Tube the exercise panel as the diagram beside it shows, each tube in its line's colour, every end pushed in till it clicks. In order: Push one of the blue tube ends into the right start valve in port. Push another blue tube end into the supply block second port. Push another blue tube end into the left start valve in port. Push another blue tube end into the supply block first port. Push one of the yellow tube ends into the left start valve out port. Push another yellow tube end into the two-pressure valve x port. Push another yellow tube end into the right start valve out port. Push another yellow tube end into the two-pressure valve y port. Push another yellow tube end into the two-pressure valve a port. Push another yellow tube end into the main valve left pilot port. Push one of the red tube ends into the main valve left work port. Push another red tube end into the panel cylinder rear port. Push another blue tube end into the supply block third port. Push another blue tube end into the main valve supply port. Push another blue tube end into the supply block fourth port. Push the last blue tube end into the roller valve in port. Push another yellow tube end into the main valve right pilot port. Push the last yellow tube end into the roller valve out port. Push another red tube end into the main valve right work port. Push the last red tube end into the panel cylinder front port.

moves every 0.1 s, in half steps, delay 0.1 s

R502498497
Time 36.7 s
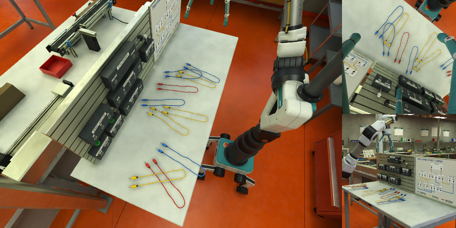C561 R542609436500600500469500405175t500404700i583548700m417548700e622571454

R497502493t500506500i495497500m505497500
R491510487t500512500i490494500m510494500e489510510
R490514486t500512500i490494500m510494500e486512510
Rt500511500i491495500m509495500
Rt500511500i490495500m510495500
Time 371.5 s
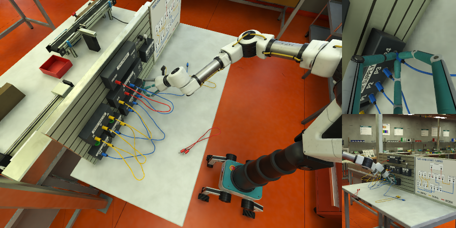C561 R463704406433569528564572473008t500487700i509500696m492501696e594633418

R508512498519500548500t500498500i501501500m498501500e543566499
R512520496525498561500t500497499i502501499e550584489
R513522494528498568500t500498500m499502500e545592474
R513524491527496565500i501500500e534588462
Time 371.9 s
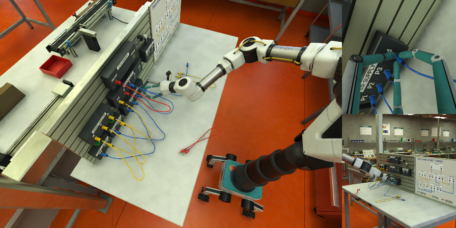C561 R463705407419546535543589482013t500485699i511501696m488501696e600642418

R511524490523496557500
R507516493515496540500i499500500m501502500
Ri499500500m502503500
R502500497504498509500
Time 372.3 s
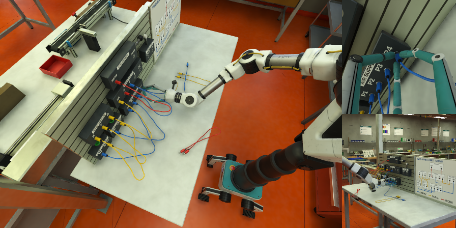C561 R464706406409516537515599494015t500484700i512501696m488502696e604654411

hold
Ri498500500
hold
Rt500505500i503508503m496506503
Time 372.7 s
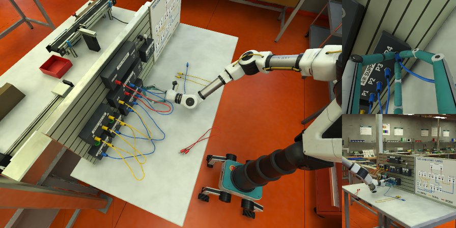C561 R464706406408514537513599495014t500484700i512501697m488504697e604655410

R503496495
Rt500502500i502505502m497504502
Rt500505498i492496498m507496498
R499496497t500514494i480489493m519489493
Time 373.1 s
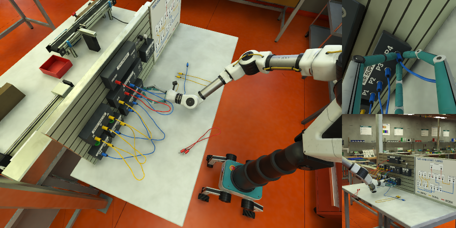C561 R464706406408514537513599495018t500488700i514508699m485509699e604655410

R497496498t500523490i471484486m529483487
R494496498t500520491i476486488m522487489
R489494502i475485488m522486489
R483494504t500521491i473483486m525484487
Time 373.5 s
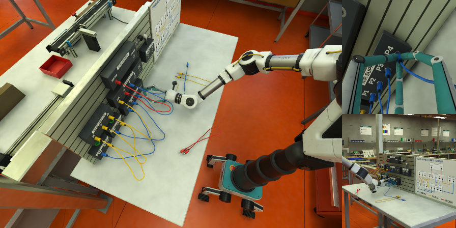C561 R464706406408514537513599495007t500492697i509505698m492506697e604655410

R477494507i472483485
R473494509m525483487
R469494511
R471494512
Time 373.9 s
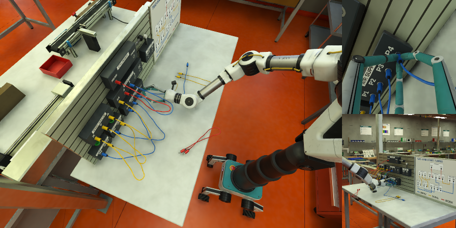C561 R462706406408514537513599495006t500492697i509505697m492506697e603655409

hold
R484496506
R494498501
R503498499
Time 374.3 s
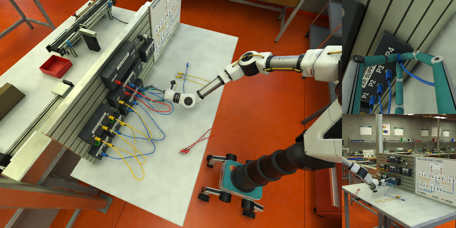C561 R461706406408514537513599495006t500492697i509505697m492506697e602655409

R507498497
R508498495
R508498495i472485486m526484487
hold
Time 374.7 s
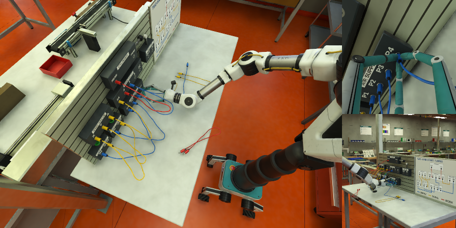C561 R462706406408514537513599495006t500492697i509505697m492506697e603655409

hold
R502496497
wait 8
Rt500511496i486492494m514492494
Rt500501500i500500501m500500501
Rt500499500i501500500m499500500
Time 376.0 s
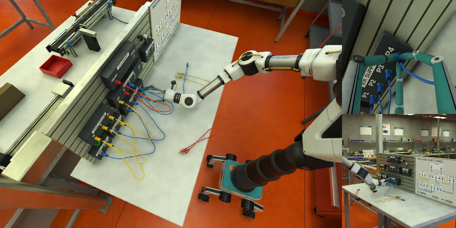C561 R462706406408514537513599495007t500492697i509505698m492506697e603655410

Rt500498500i501501500m499500500
Rt500498499i501501499m499501499
Rt500498499i502501499m498501499
R501496498t500491501i508504500m492504500
Rt500489502i508505501m491504501
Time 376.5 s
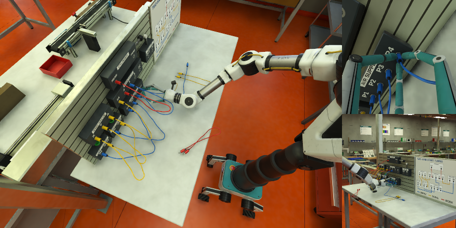C561 R462706406408514537513599495014t500488697i512507698m489508697e603655410

Rt500491502i507504502m493503502
Rm496502501
R508494495t500498501m498501501
R521488490
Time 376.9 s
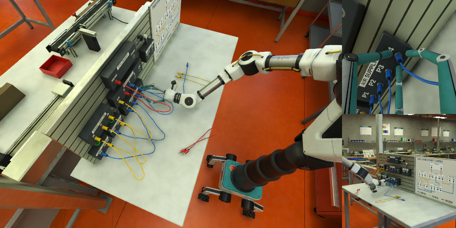C561 R462706406408514537513599495034t500477699i520512699m480512699e603655410

R541478484
R562466478
R589462483497508498500
R617464494490520496500
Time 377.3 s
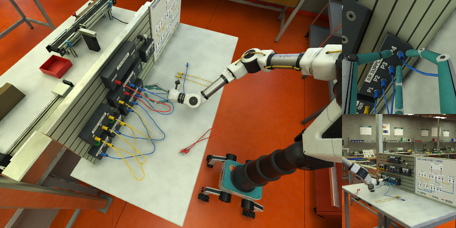C561 R469702404408514537513599495035t500476700i520512700m479512699e607655413

R629474520484536492500e565500539
R619480547480548487500
R596486573476554485500
R573490587475558484500
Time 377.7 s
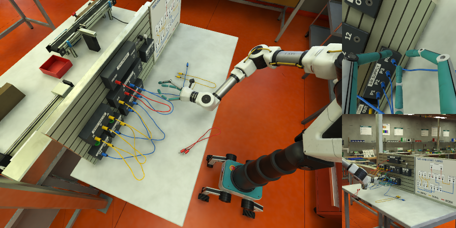C561 R490699409418523553516597482035t500476700i520512700m479512699e618655420

R562494596475560484500
R557492598475560484500
R553492600475562484500
R553492600475560484500
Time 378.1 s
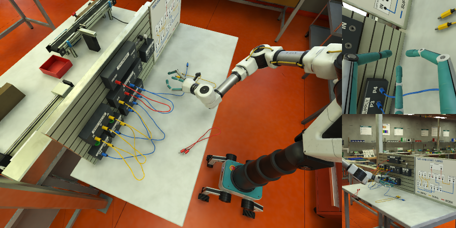C561 R503699427442539572515591462035t500476700i520512700m479512699e620655421

R552492602475560484500e478486500
R553490603475560484500
R554496605475560484500
R555510604473560483500
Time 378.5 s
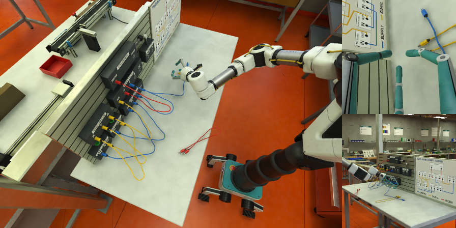C561 R514699445473555579507583445035t500476700i520512700m479512699e618653421

R553530595476554485500
R546550577480544487500
R538560555485534490500
R529554537490524494500
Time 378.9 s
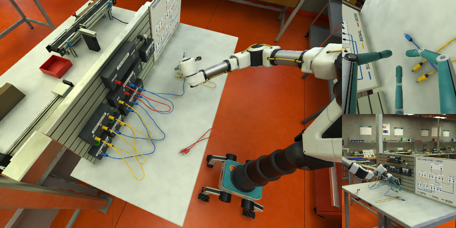C561 R524706461502567574495574433035t500476700i520512700m479512699e613652420

R519538522495514497500
hold
hold
R503498499500500500500
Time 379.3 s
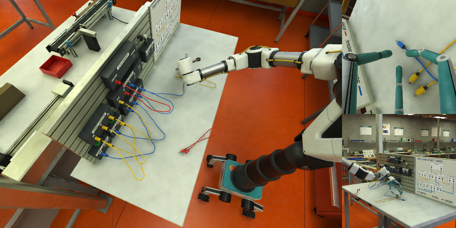C561 R528713464510569571491572431035t500476700i520512700m479512699e612653418

hold
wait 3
R500496496e498506492
Re500524478
Re501540465
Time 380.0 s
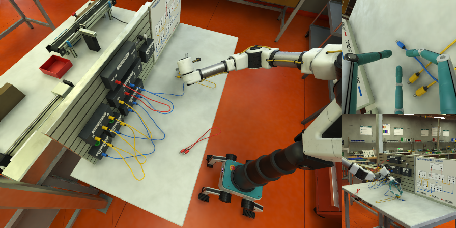C561 R528713465510569571491572431035t500476700i520512700m479512699e612653418

Re499550457
Re498550451
Re496548447
Re495546445
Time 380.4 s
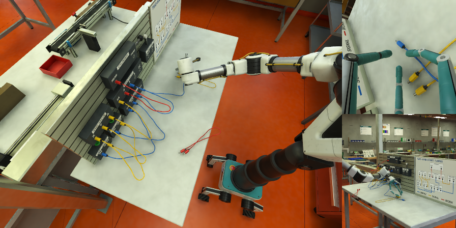C561 R528713464509570571491572431035t500476700i520512700m479512699e612661411

Re493540448
hold
hold
hold
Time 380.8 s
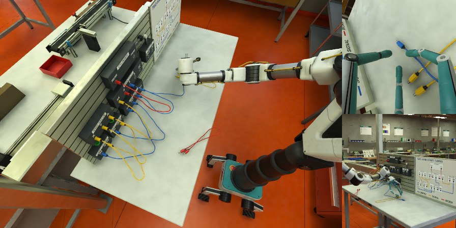C561 R528713464510570571491572431035t500476700i520512700m479512699e611668403

hold
R509504513t500502500i498499500m501499500
R517512530t500505500i496497500m504497500
R528520549t500505500i496497500
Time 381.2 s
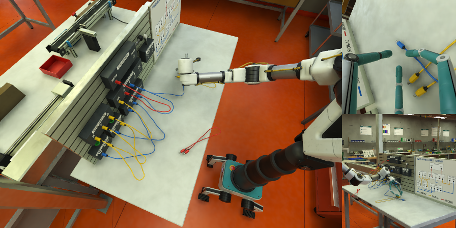C561 R528713465510569571491572431033t500477700i519511700m480512699e611668402

R531526555500498500500t500501500i499500500m501500500
R525532547t500506498i492496498m508496498
R516534531t500501500i499500500m502499500
R509530515t500504499i495497499m505497499
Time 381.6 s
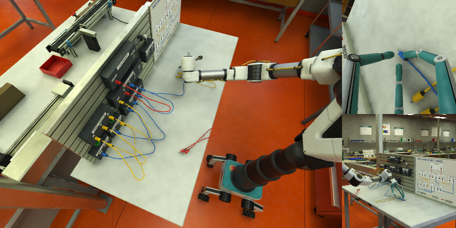C561 R533718474509569571492572431020t500483699i513508699m486508698e615668406

R504522505t500498501i503502501m498501501
R503512499
hold
Rm498502501
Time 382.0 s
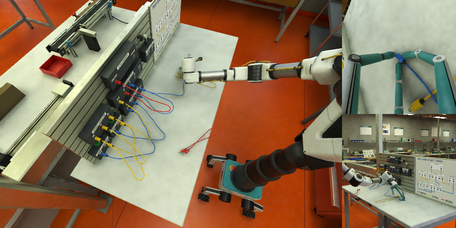C561 R533722476509569572492572431020t500482699i513507699m486507699e616668406

Ri503503501m497503501
hold
Ri504504501m497504501
Rt500505500i481490492m520490492
hold
Rm517492493
Ri487501496m512501497
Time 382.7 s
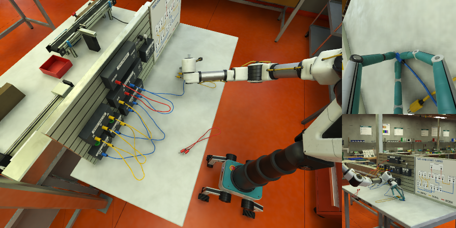C561 R533723476509569571492572431009t500486699i509501696m491500696e616668405

Ri487501496
hold
hold
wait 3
Ri480492491m520492491
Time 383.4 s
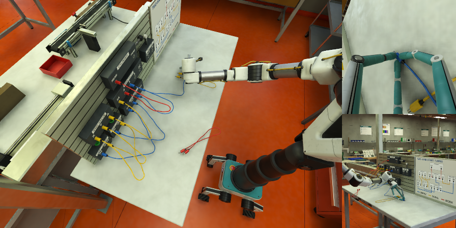C561 R533723476509569571492572431008t500487699i509501696m491501697e616668406

hold
Rm520493491
R501496498i480496492m520497492
hold
Rt500502499
